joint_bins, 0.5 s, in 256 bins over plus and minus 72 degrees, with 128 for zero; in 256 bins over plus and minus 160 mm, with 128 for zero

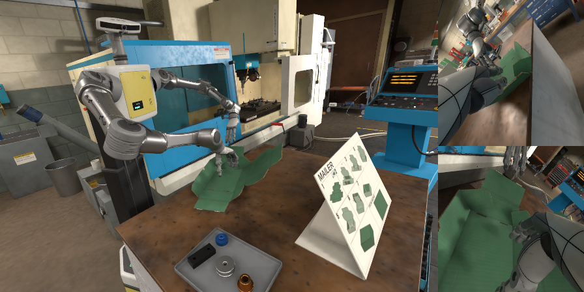R joints 56 44 -82 108 55 -38 10, 564 -29 926, 0 0 -100, 31 95 0, 90, tips 10 -2 134, 25 104 135, 6 104 135, -11 105 131. L joints 31 73 -53 113 108 -39 -69, 519 290 951, 17 -15 -97, -3 99 -16, 38, tips 30 -104 101, 29 -151 109, 5 -166 110, -19 -157 105. Torso joints 874. Base. Camera 867 -887 1404, -33 87 -36, 94 32 -9

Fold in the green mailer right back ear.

131 155 130 150 137 131 115 221 128 128 128 128 128 128 128 128 128 128 128 128 137 123 117 144 85 132 185 94 128 128 128 128 128 128 128 128 128 128 128 128 128 128 128 128
